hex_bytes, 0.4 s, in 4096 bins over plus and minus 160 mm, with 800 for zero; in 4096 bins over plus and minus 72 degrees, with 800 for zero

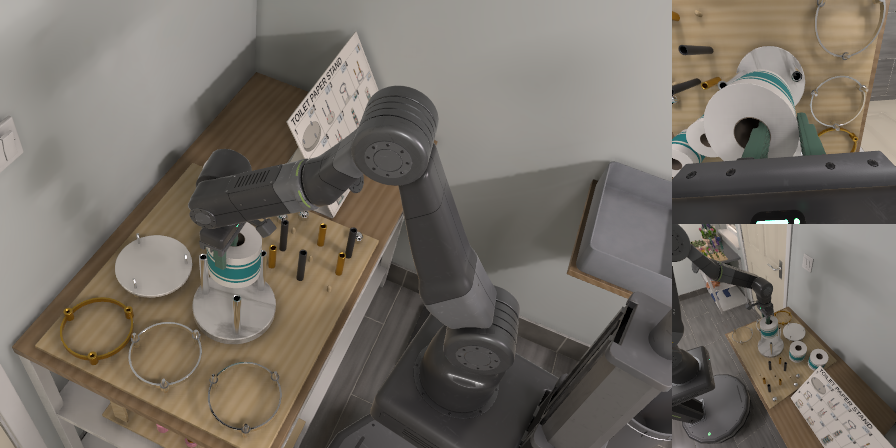R -94 1070 794, -1 100 0, -39 0 -92, 31. Base. Camera 2066, 9 76 64, 99 -11 0

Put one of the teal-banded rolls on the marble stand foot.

800802B56800800800C32800800800
